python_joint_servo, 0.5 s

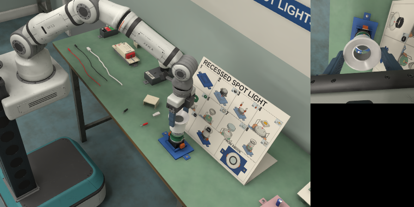R joints 65 48 68 0 64 -168, 343 -609 160, -1 1 -100, 97 23 0, 77. Torso joints 506. Camera -342 -1278 1086, 48 56 -67, 78 -62 4
arm.servo_j([1.135, 0.846, 1.184, -0.003, 1.119, -2.933])
arm.gripper.move(0.077)
torso.move(0.506)

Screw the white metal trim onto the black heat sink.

arm.servo_j([1.132, 0.855, 1.196, -0.004, 1.096, -2.930])
arm.gripper.move(0.072)
